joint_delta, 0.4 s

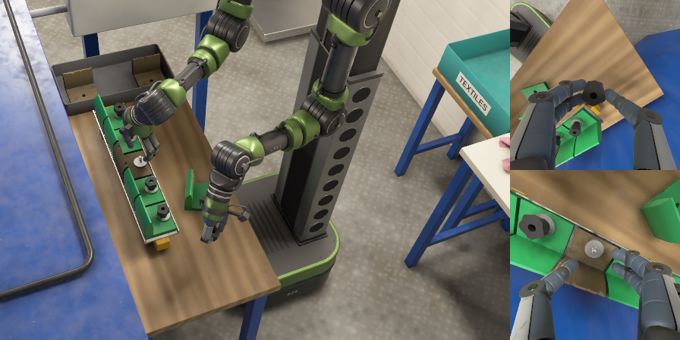R joints -36 23 71 -39 -95 -89, 543 26 982, -1 1 -100, -53 85 1, 48, tips 0 -33 146, 12 32 147, -12 32 147. L joints 18 -5 112 -16 -70 -156, 461 379 1018, 0 0 -100, 74 67 0, 25, tips 0 21 144, 12 -20 146, -12 -22 146. Torso joints 816. Base. Camera 872 1172 2438, -33 -52 -79, -91 41 11

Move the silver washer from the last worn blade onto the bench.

R500510398501571558500t500500500i500501500m500500500 L500500500500500500485t500478491i500520493m500517494
